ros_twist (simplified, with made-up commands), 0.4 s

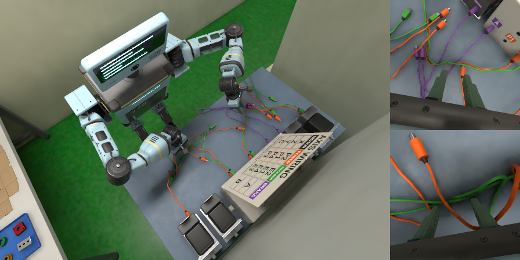R 381 -5 38, 17 3 -98, 21 -98 1, 62. L 448 379 172, 34 24 -91, 58 -82 0, 31. Base. Camera 800 -163 1198, -37 23 -90, 64 76 -7

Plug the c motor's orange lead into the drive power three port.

right_twist: {linear: {x: -0.001, y: 0.000, z: 0.005}, angular: {x: 0.00, y: 0.00, z: 0.07}}
right_gripper: {position: 0.062}
left_twist: {linear: {x: 0.000, y: 0.000, z: 0.000}, angular: {x: 0.00, y: 0.00, z: 0.00}}
left_gripper: {position: 0.031}
cmd_vel: {linear: {x: 0.000, y: 0.000}, angular: {z: 0.000}}
